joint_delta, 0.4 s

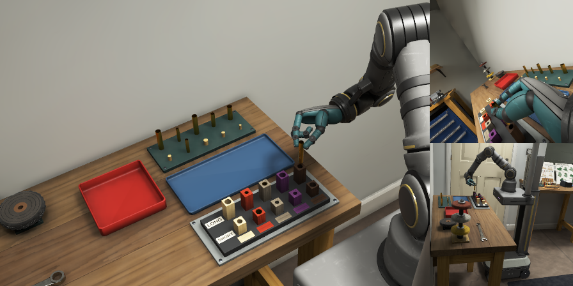R joints 24 45 -8 104 64 99 -71, 382 10 944, -57 79 -21, 81 58 -2, 1, tips 13 29 104, 13 48 106, 6 37 57. Torso joints 539. Base. Camera -251 511 1673, 67 -33 -67, -50 -86 -8

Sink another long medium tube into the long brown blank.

R500509501496498497495499t501507498i501493498m500500500 B500500500
